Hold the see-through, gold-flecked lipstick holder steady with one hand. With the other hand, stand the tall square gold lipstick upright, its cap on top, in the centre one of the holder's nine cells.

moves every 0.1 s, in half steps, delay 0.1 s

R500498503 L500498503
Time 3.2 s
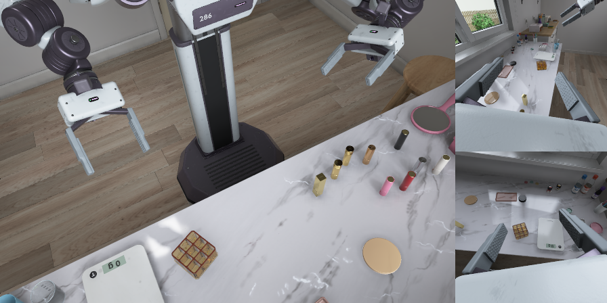C554 R432634340540554426426472439104e349580420 L549638394433517428434530568104e594659497

R500502503 L500502503
R500512503e500516497 L500512503e500512497
R500524503e500530497 L500526503e500528497
R500538503e501542499 L500538503e500540497
R499546501e500548497 L501546501e500546500
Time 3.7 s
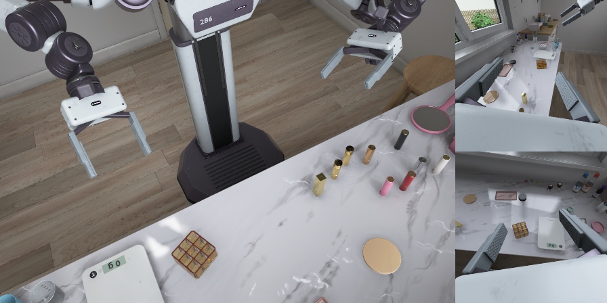C554 R433638341540554426426472439104e349583420 L549642394433517428434530568104e594661497

R499558501e499556496 L501558501e497552503
R500552503e499552496 L500552503e497550500
R500544503e500548497 L497546503e499546499
R498540504e500546497 L500540503e500544497
R499542501e500546497 L500542503e501542499
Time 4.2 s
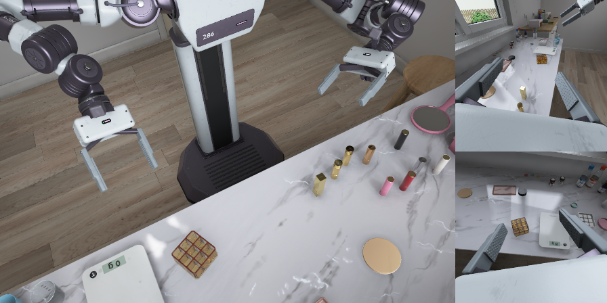C554 R433651340540554426426472439104e348596419 L549655394433517428434530568104e593674498

R500542503e500546497 L500542503e501544499
R500546503e500548497 L500546503e499546499
R500542503e500546497 L500542503e500544497
R499542501e500544497 L500542503e500542497
R499542501e500544497 L499540501e501542499
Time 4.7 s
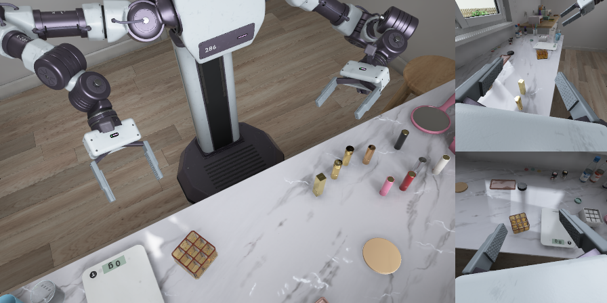C554 R433663340540554426426472439104e348607419 L549667394433517428434530568104e593685498

R500542503e500546497 L500542500e500544497
R500538503e501544499 L501540501e500542497
R500536503e500542500 L500538503e502542496
R499526501e501536501 L500528503e503536494
R500516503e501522501 L500514503e503522494
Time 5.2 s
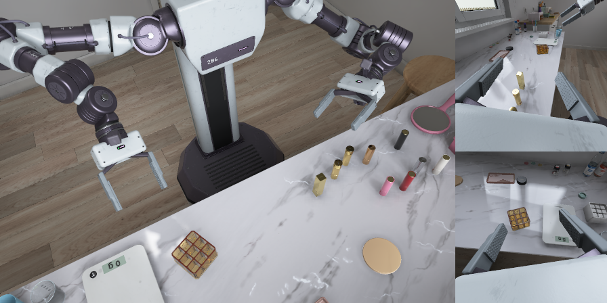C554 R433673340540554426426472439104e348618420 L549677394433517428434530568104e593696497

R500504503e501508499
hold
hold
R501502501 L500502500500500500460
R506514497504498499500 L501508486507502496460
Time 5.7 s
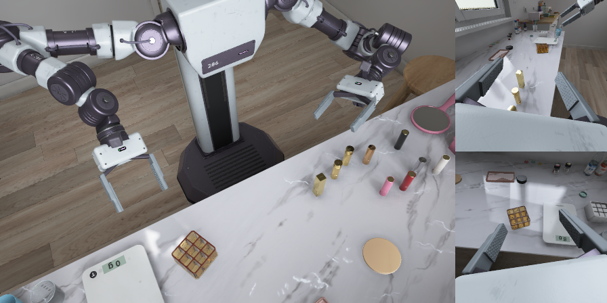C554 R433674341540554426426472439104e349620420 L549678394433517428434530568101e594699497

R512528492509496498500 L500516470514506492460
R518546487513492496500 L497524456523510490460
R522558482516490494500 L496530449529512487463e529434419
R525564483517490492500 L496534446530512486500e530418421
R526564484519490494500 L499536449532510484500e523414419
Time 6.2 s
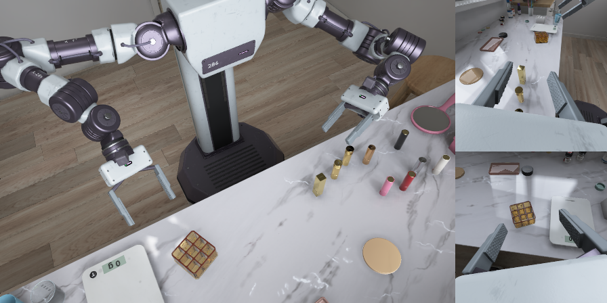C554 R437685337546560435429481432104e349628414 L549684384430534437441522578063e598690484

R527564486519490494500 L496540452532510484500e510418414
R526560484517490495500 L493540454532510484500e499422414
R523554487514490495500 L490542460527510486500e491430416
R520546489514492495500 L487542468526510487500e483438423
R516534494511494498500 L487536480522508488500e480454437
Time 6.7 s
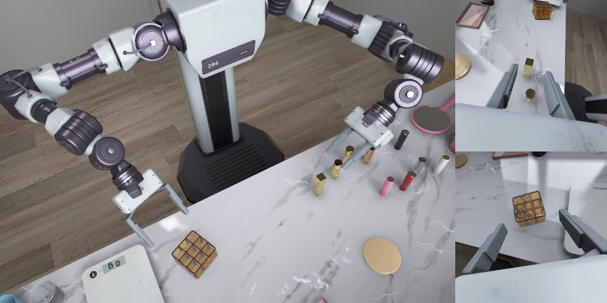C554 R443700333554566449435495424104e352645404 L547695371430557456451506587048e601670463

R514522495509496498500 L489526491516504491500e483470455
R507512499 L494516500
hold
R501498504
hold
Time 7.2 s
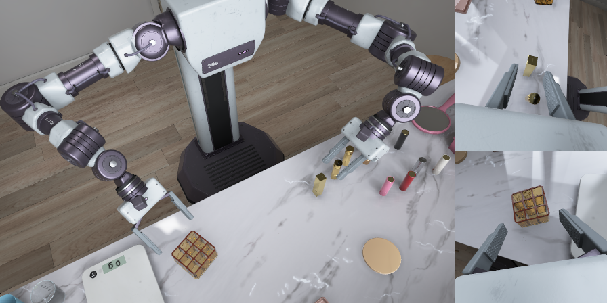C554 R446705332557568454437500423104e355652401 L545700369432564464454500589048e598664454

hold
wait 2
R501496504
L501496504
R500496503
L500498503
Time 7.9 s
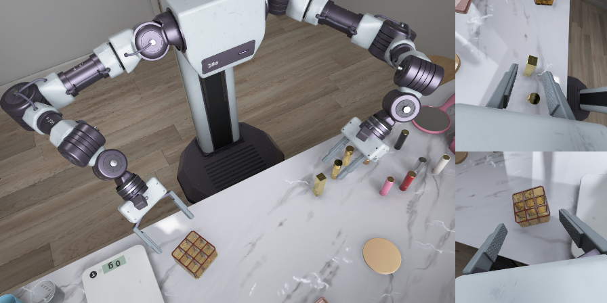C554 R446705332557568454436500423104e355652401 L545699369432564464453500589048e598664454

hold
R500498503
R504508499 L493504498500502500500
R513524493 L479516492501504499500e491492481
R522540485 L465530483501506499488e484496477
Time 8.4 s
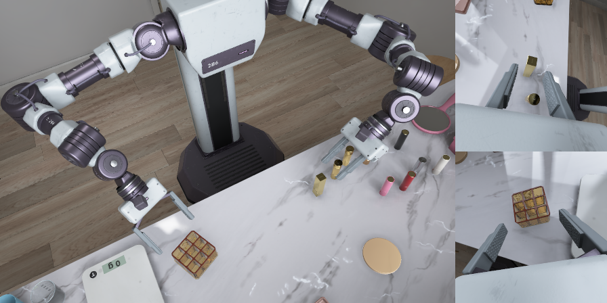C554 R446706331557568454437500423104e355653400 L544700369432564465454500589048e598664454

R526550478 L457538480
R525548480499498501495 L460536483
R519538488 L469526490
R512522495500500500475 L482514495499500501477
L492506500
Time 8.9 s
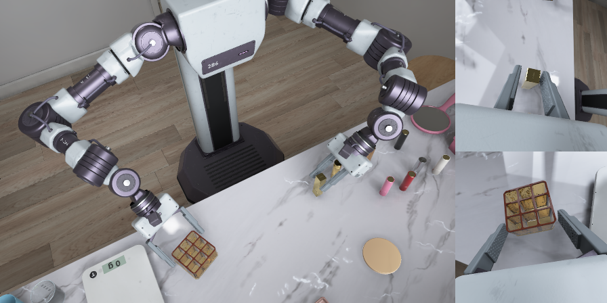C554 R452717327557568454437500422097e361665396 L535708364431565467456500590035e594666448

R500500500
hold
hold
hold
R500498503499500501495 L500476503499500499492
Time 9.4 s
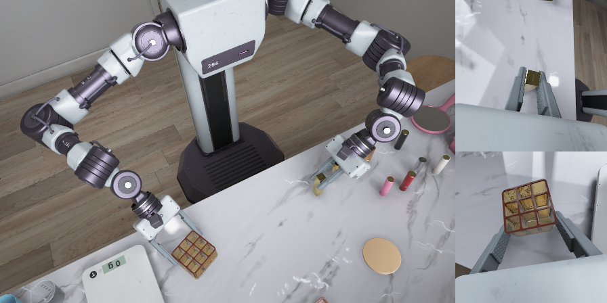C554 R452718326557568454437500422083e361666396 L535709364431564467456500590020e593667448

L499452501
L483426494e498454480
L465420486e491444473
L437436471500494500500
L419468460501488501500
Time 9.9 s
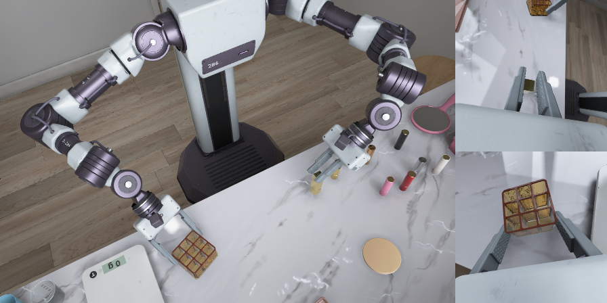C554 R452718326557568454437500422083e361666396 L528694360432565466455500589020e592657443

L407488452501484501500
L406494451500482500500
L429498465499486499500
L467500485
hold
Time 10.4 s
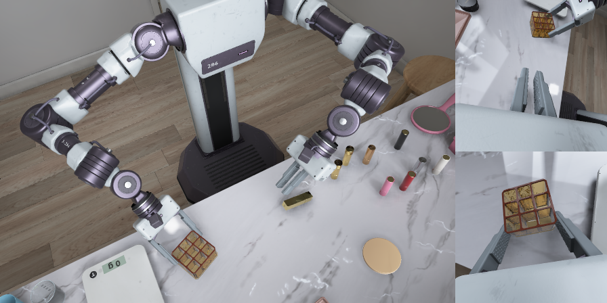C554 R452718326557568454437500422083e361666396 L509693350436565459446500584012e582659433

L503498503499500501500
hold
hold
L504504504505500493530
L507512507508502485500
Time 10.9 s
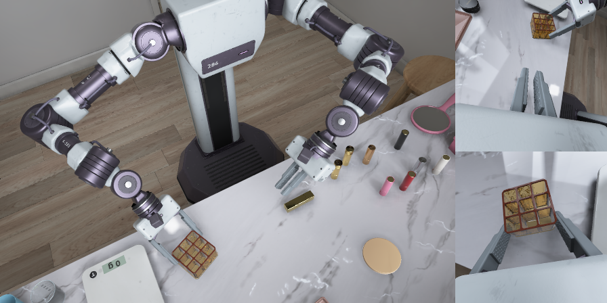C554 R452718326557568454437500422083e361666396 L510693350437566459445500584012e582658432

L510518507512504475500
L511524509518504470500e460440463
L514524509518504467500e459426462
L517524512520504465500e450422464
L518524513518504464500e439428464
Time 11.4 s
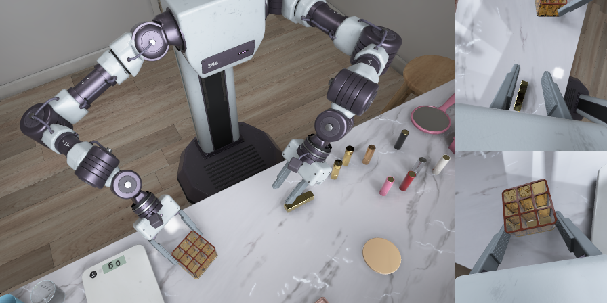C554 R452718326557568454437500422083e361666396 L512699351453583471448501586042e575647426

L518520511518504464500e432434465
L517522512518504464500e422438466
L519522512520504465500e412444467
L519522512520504465500e404452469
L518518511518504467500e396464470
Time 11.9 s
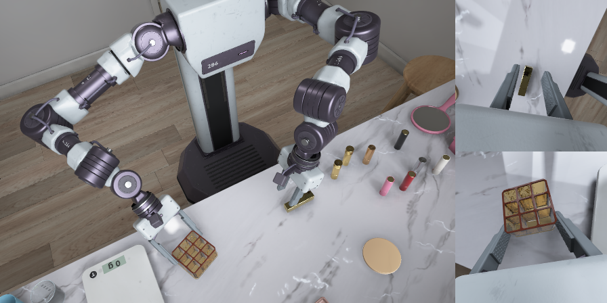C554 R452718326557568454437500422083e361666396 L517705354482598490452500588042e554628416

L517516512517504468500e395476475
L517514512515504469500e396488479
L514510509512502475500e410498485
L510506507508502482500e431504490
Le462506494
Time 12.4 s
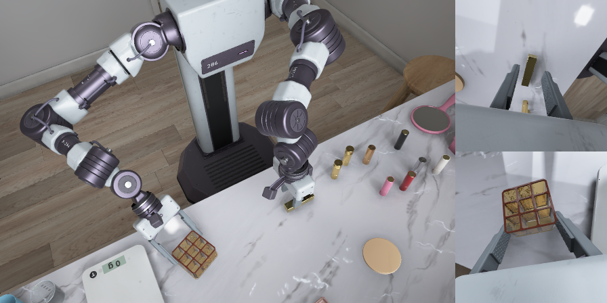C554 R452718326557568454437500422083e361666396 L520708355504600502454500589042e535624412

hold
hold
hold
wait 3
L501500507
hold
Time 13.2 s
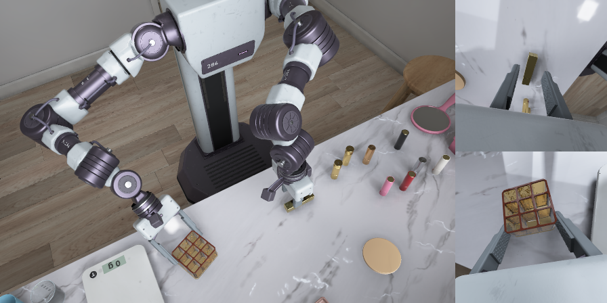C554 R452718326557568454437500422083e361666396 L520709356506600503455500589042e532625411

hold
hold
L501518504
L504538504e496516496
L505556506
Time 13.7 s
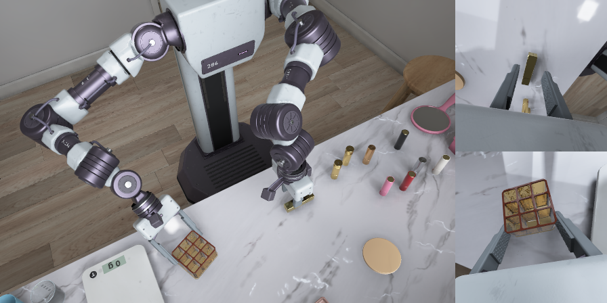C554 R452718326557568454437500422083e361666396 L520710356506600503455500589042e533625411

L505556506500498500490
L504550504
L504534504
L503518503
hold
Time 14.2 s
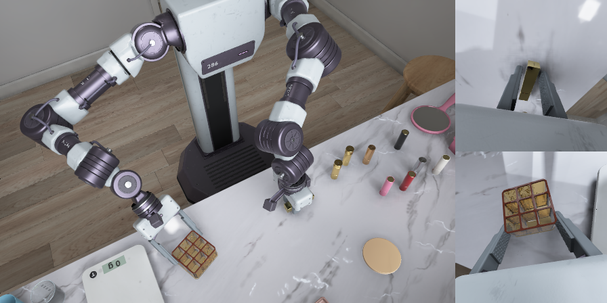C554 R452718326557568454437500422083e361666396 L521723356506600504454500589032e534632410

hold
L501498504500500500481
L501498504
hold
hold
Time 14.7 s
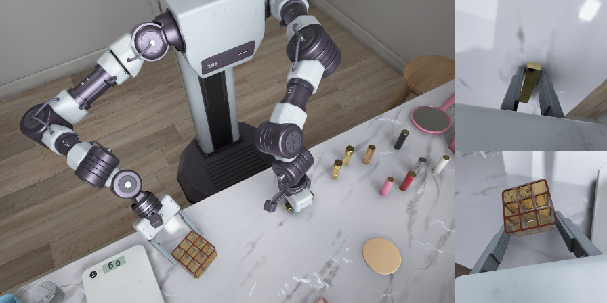C554 R452718326557568454437500422083e361666395 L522724356506600504454500589023e534632410

hold
hold
L501498504500500500492
hold
hold
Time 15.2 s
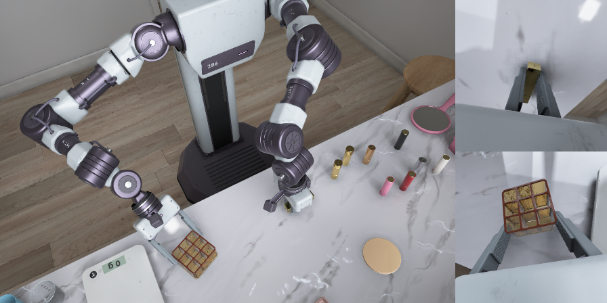C554 R452718326557568454437500422083e361666396 L522724356506600504454500589019e534632410

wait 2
L500474503
L500446503
L500414503
L498402504499500501500e489434515
L489410500491498511500e520436519
